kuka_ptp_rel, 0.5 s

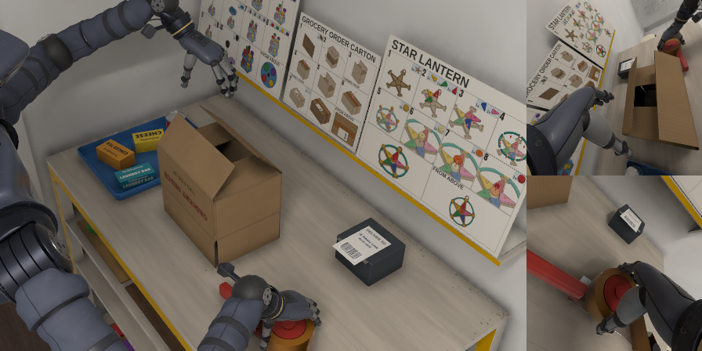R joints 23 57 -37 112 40 -60 31, 511 -278 857, 0 0 -100, 98 21 0, 96, tips 14 -13 122, 22 112 121, 4 107 125, -13 103 122, -28 101 104. L joints 83 50 -57 89 95 -81 -14, 580 225 1155, 1 -2 -100, -62 79 -2, 96, tips 15 12 123, 21 -104 125, 5 -106 125, -12 -106 122, -28 -104 102. Torso joints 719. Base. Camera 28 -1054 1993, 38 69 -62, 88 -48 0

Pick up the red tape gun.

R: PTP_REL {A1 -1.46, A2 -12.13, A3 0.46, A4 4.69, A5 -22.69, A6 -26.14, A7 30.66}
R: GRIP(92.0)
L: PTP_REL {A1 0.02, A2 0.01, A3 -0.01, A4 0.11, A5 -0.02, A6 0.00, A7 0.10}
